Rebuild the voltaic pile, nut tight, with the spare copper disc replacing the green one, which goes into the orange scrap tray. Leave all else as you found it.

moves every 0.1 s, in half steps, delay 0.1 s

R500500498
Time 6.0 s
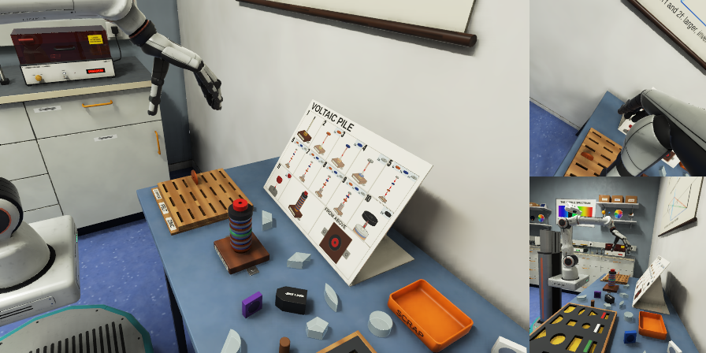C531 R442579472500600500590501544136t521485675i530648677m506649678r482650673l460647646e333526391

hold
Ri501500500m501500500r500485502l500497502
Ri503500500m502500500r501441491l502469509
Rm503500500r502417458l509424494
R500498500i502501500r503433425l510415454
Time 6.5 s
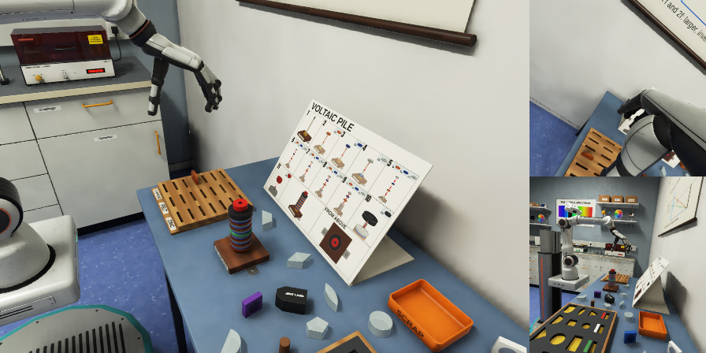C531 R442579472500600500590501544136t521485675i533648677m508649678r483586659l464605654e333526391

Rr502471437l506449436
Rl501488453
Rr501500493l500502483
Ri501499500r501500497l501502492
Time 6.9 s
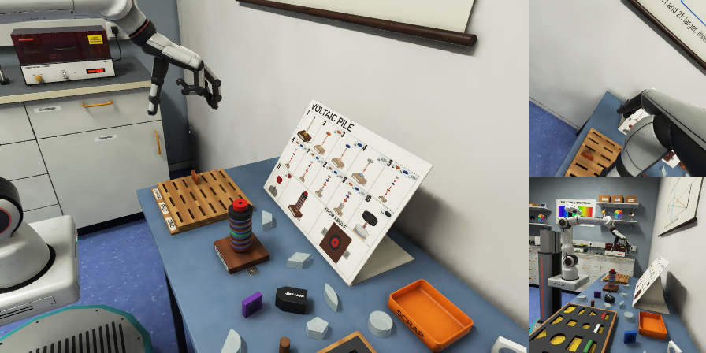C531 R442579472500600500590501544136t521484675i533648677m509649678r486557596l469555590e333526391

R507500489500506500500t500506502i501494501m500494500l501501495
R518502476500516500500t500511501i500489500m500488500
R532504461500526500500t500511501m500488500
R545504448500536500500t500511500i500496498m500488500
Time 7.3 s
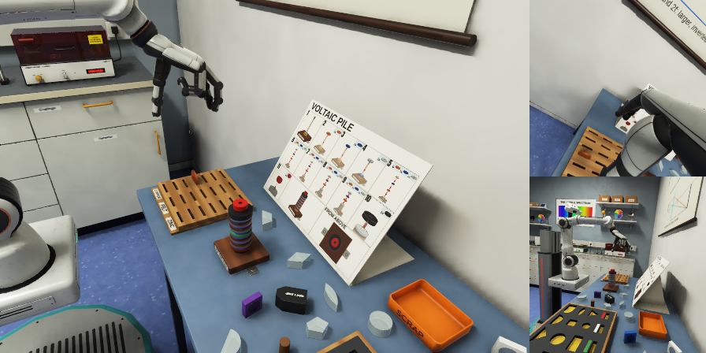C531 R446579467499600500594501534120t522495677i533635679m509638678r486557594l470556585e333526392

R552504437500540498500t500511500i500494499m500488500
R554506433500542498500t500512500i500488500m500488500
R550510433498542500500t500511500i500488500m500488500
R548510431498542498500t500511500i500488500m500488500
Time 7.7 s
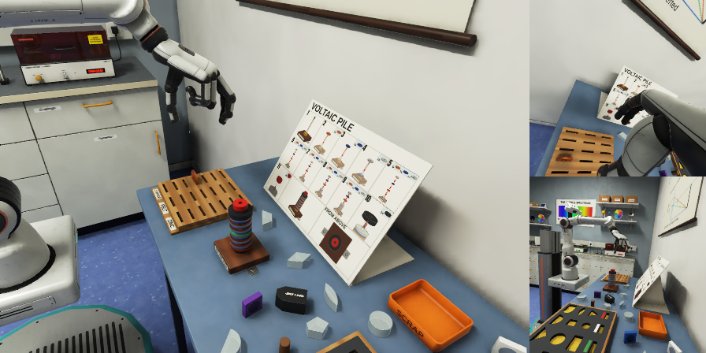C531 R456580455499600501600501507096t522507677i533625678m509625678r486557594l470556585e335526394

R548510429498542498500t500510500i500488500m500488500
R544510430498542498500t500509500i500488500m500488500
R542512430498540498500t500509500i500488500m500489500
R539512428496540500500t500509500i500495500m500495500
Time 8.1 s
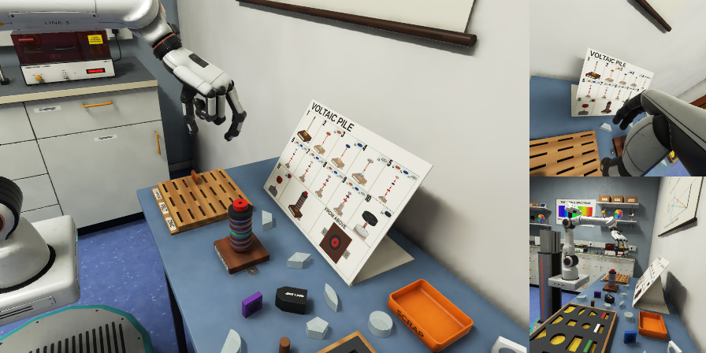C531 R467583438500600502596501471065t522521677i533608678m509607678r486557594l470556585e341525398

R539512424496540500500t500509500i500495500m500496500
R537516424498540498500t500504499i500496499m500496499r499501499l500500499
R535516420498540498500t501518496i499488498m500489497r499501497l500500497
R533516419496540500500t500502500i500499500m500499500r499500500l501500500
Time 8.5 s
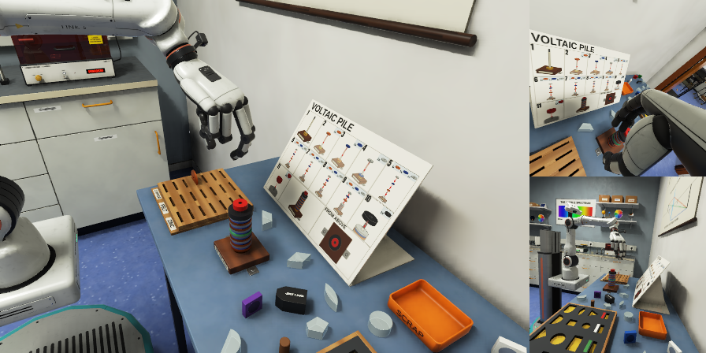C531 R476587422500600501583501444046t522533676i533600677m509599677r486557593l470556583e348525401

R531518419496538500500t501513498i500495499m500496499r500500498l501500499
R527518423498536500500t499492502i501506501m500506502r500500502l500500502
R524522430498534498500l500500501
R518526440498528498500
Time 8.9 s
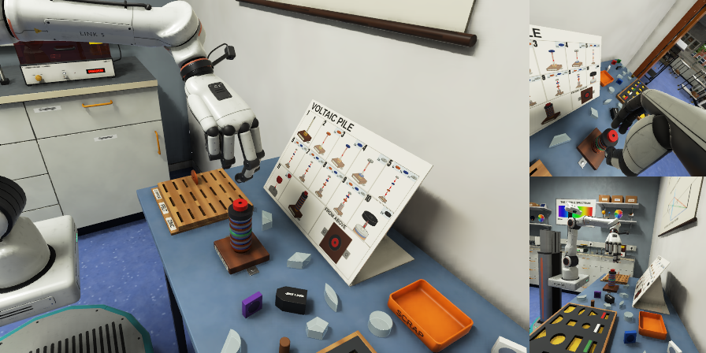C531 R482591405500600501564501423048t521533676i534602678m509602678r486557594l469556584e356526403

R512532459498520500500
R506534477
R501526494498504500500
R498512498
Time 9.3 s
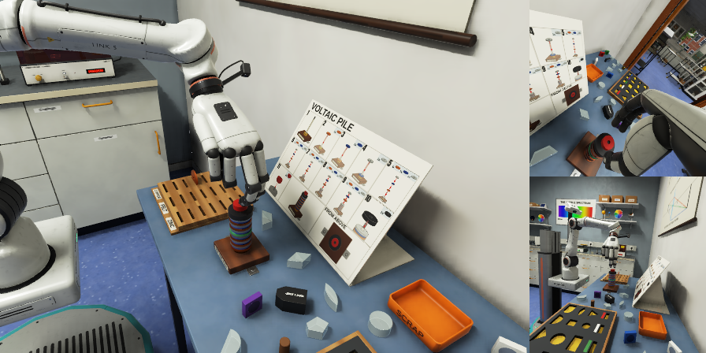C531 R484598399500600501556501417052t521530677i534603678m509603678r486557594l469556585e360526403

hold
hold
hold
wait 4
R500514500t500505500i500497500m500496500
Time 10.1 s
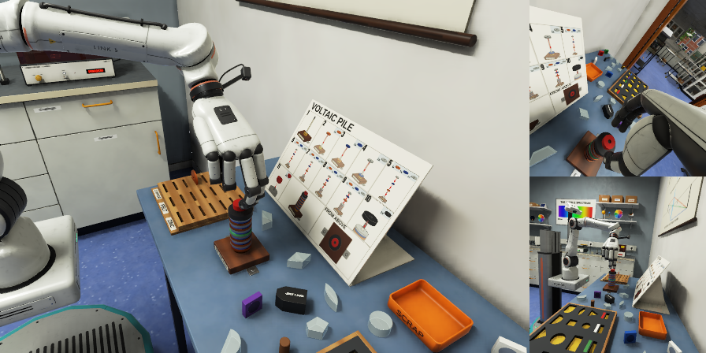C531 R484598399500600500556500417052t521530677i534603678m509603678r486557594l469556585e360526403

R500530500t500507500i500496500m500495500
R500530500i500495500m500494500
R498518500t500505500i500496500m500494500
Rt500504500i500496500m500494500
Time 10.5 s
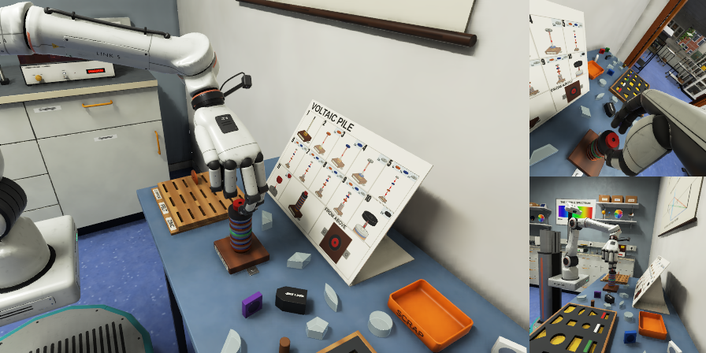C531 R484604399500600500556501417040t521537677i534599678m509597678r486557594l469556585e361526404

Rt500504500i500496500m500494500
Rt500504500i500496500m500494500
Rt500505500i500496500m500494500
Rt500504500i500496500m500498500
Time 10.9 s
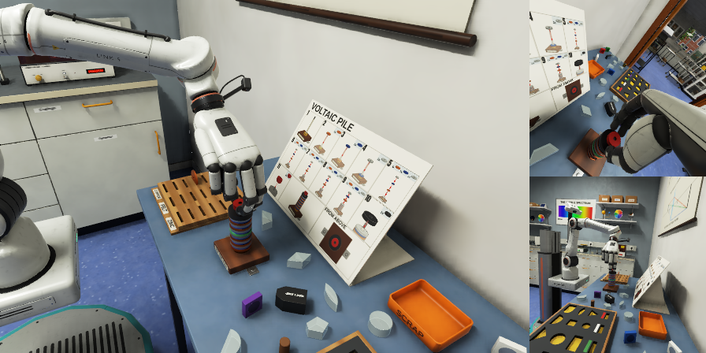C531 R484604399500600500556500417028t521542677i534593678m509590678r486557594l469556585e361526404

Rt500501500i500495500m500500499
Rt500499500i500495500
Rt500502499i499500500m500498499
Rt501511497i499497499m500494498r500500498l501500499
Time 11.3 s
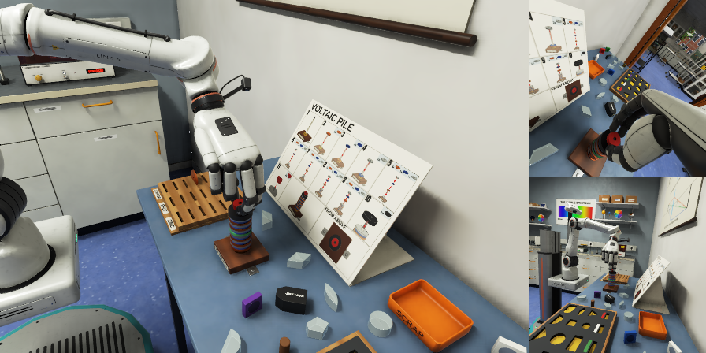C531 R484604399500600500556500417026t521543677i534590678m509590678r486557594l469556585e361526403

R498500500498496500500t501519495i499493498m500491497r500500496l501501496
R500500500498476500500t501518495i499492498m500491497r500500496
R500500498500454500500r500500496l501501496
R500498498502440498500r500500496l501501497
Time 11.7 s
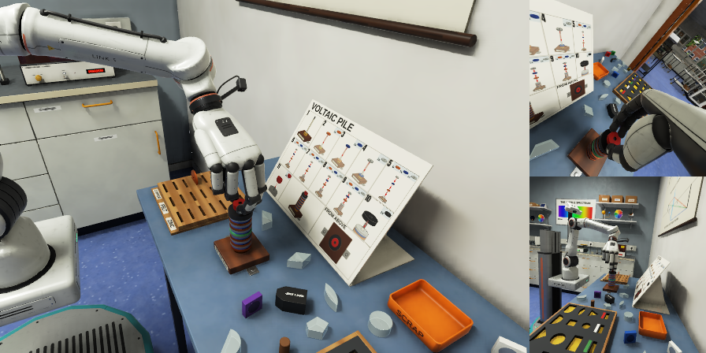C531 R484604399499600499570500429021t524545676i533589678m509587677r486557589l470557580e357526402

R500498500502434498500t499518494i499491497r500501496l501501497
R500498500500436498500t496519494r500501496l500501497
R500498502502442498500t493516495i499492497m500495498r500501496l500501497
R500498502502446498500t492518494i499491497m500494497r500501496l500501497
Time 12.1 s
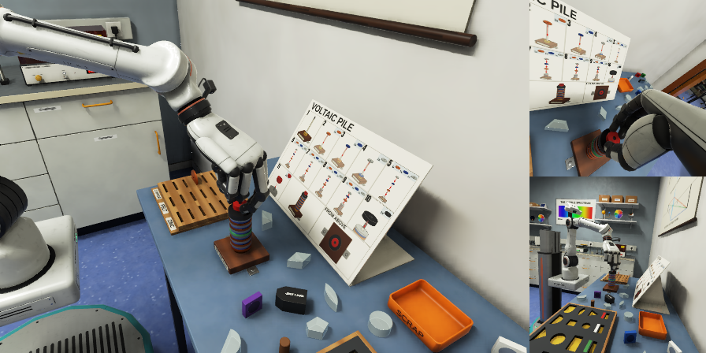C531 R484604399499600499595501469020t527546676i534589678m508586677r486558584l470558576e349525401

R500498502502452498500t492516495r500501496l500501497
R500498500502452498500t495519494m501492497l500501497
R500498498502452498500t499522493i498491497m501490496r499502498
R500498498502452498500t500523493i498491497m500489496
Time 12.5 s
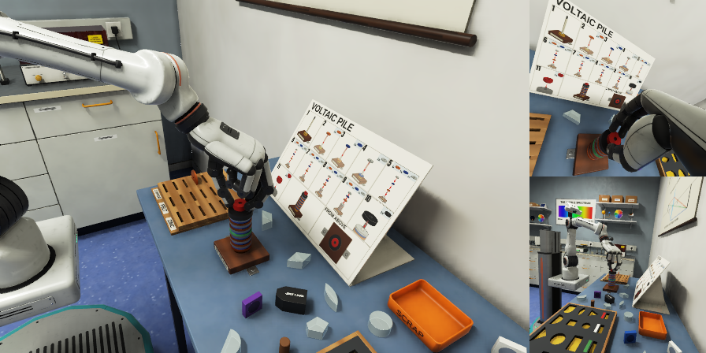C531 R484604399499600499600501502020t521546676i534588677m508588678r486559580l469559573e349525400

R502498500502452500500r499502499
R502498500502450500500
R502498500502448500500
R502498500502464500500
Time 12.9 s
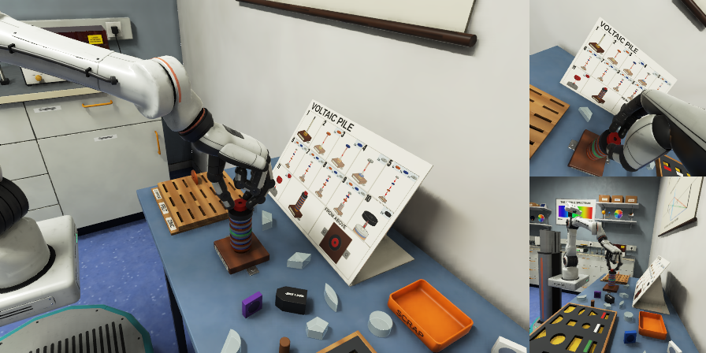C531 R484604399500600499590500544020t522546676i534587677m508587678r485561580l469560572e355525399

R502498500502486500500
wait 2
Rt499515496i499495499m500494498
Rt500503500i500499500m500499500
Rt500499500i500501500m500501500
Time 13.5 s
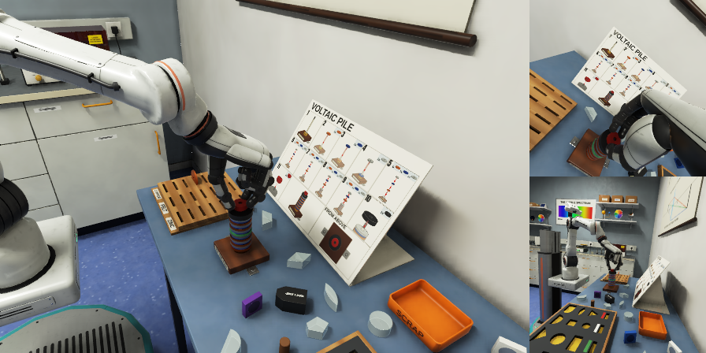C531 R484604399500600499587500549022t523544677i535588678m508587678r485561580l469560572e357526398

Rt500499500i500502500m500502500
Rt499499499
Rt499499499i500503500m500503500
Rt499494499i500507500m500508500r500499502l501498503
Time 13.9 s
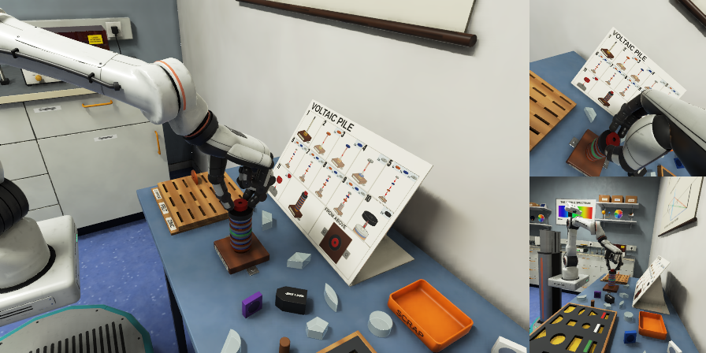C531 R484604399500600500587500549027t522541676i535590678m508589678r485561580l469560572e357526398

Rt499493500r500499505l500498505
Rt499495500i499504500m501505500r500498505l501497508
Rt500499500m501502500r500498509
R508500497l500500504
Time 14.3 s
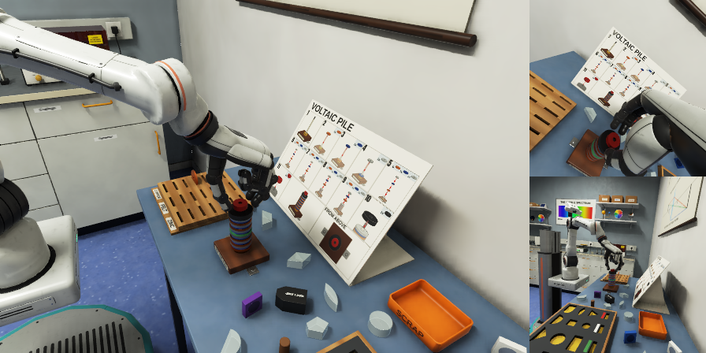C531 R484604399500600500587500549040t521535676i534596678m509597678r486558587l469556580e357526398

R533502491r500499507l501500502
R552504493r500500503l501500502
R555502509r500500502l501499503
R541500530t500506500
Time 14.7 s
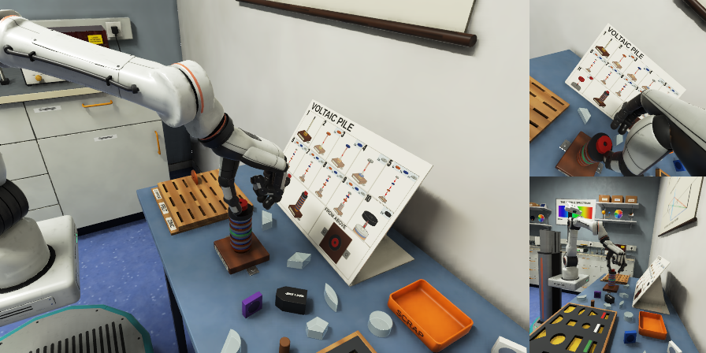C531 R494605398499600500587501549045t519530677i534596678m509597678r486557593l470556583e367527397

R517500549t503508500
R487498553t505507500
R458498540t508503500
R445500511t507497501
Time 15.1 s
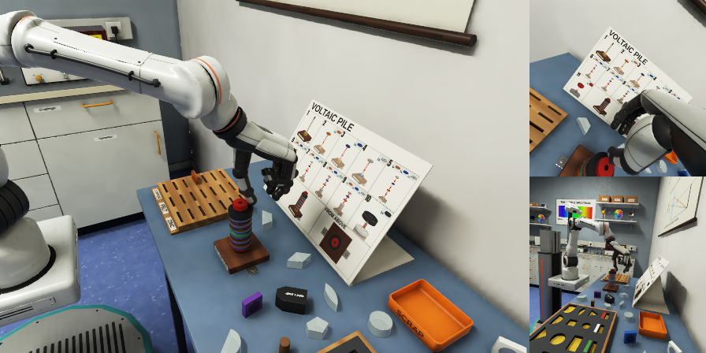C531 R493605408500600499587501549032t520544675i534597678m509597678r486557594l470555584e365527398

R452500480t504493501
R468500461t500491502
R493500450t497490502
R516500454t493491501
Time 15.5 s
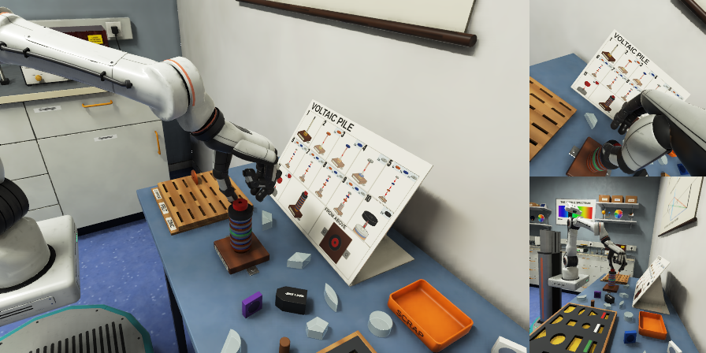C531 R486604402500600500587500549040t531536677i534597678m509597678r486557594l470555584e359526398

R537500468t490496500
R548500494t490503499
R544498522t494507499
R524498544t498509499
